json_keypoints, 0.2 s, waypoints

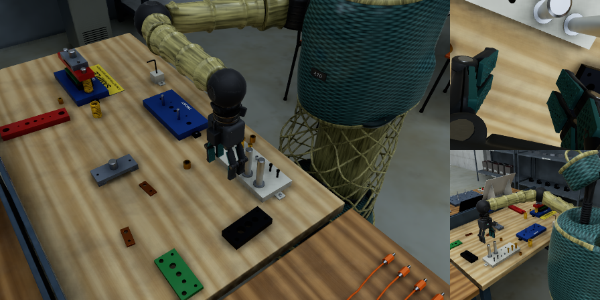R 672 78 930, 0 -1 -100, 2 100 -1, 72. Base. Camera 1162 624 1632, -50 -56 -67, -75 66 1
{"arm": {"points": [672.7, 79.4, 1050.1, 671.4, 32.3, 930.5, 672.9, 124.7, 929.8]}, "base": [0.0, 0.0, 0.000]}

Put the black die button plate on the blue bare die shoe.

{"arm": {"points": [686.3, 131.1, 1042.9, 685.9, 84.7, 923.0, 687.4, 177.1, 922.8]}}
